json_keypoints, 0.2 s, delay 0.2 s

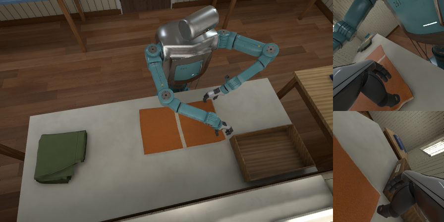R 644 61 68, 29 1 -96, 10 99 4, 48, tips 15 15 125, 21 78 125, 4 78 126. L 383 90 61, -1 -1 -100, 9 100 -1, 48, tips 15 -15 124, 21 -78 125, 4 -79 126. Base. Camera 920 -437 1208, -42 16 -89, 30 95 3
{"right": {"points": [609.7, 59.6, 182.8, 640.4, 27.1, 66.3, 647.5, 94.9, 69.2], "thumb": [14.7, 15.2, 124.5], "index": [20.9, 78.4, 125.3], "middle": [4.0, 78.5, 125.5]}, "left": {"points": [383.6, 91.2, 181.1, 385.8, 123.7, 60.7, 379.3, 55.8, 61.5], "thumb": [15.3, -15.1, 124.1], "index": [21.3, -78.1, 125.5], "middle": [3.9, -78.5, 125.7]}, "base": [0.0, 0.0, 0.000]}

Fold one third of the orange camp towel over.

{"right": {"points": [614.6, 58.0, 149.8, 640.9, 28.0, 31.6, 647.7, 96.0, 35.7], "thumb": [14.9, 14.9, 124.5], "index": [20.9, 77.6, 125.3], "middle": [4.1, 77.7, 125.5]}, "left": {"points": [381.1, 88.7, 152.6, 384.1, 119.1, 31.6, 377.0, 51.2, 33.6], "thumb": [15.3, -14.4, 124.5], "index": [21.2, -77.8, 125.5]}}
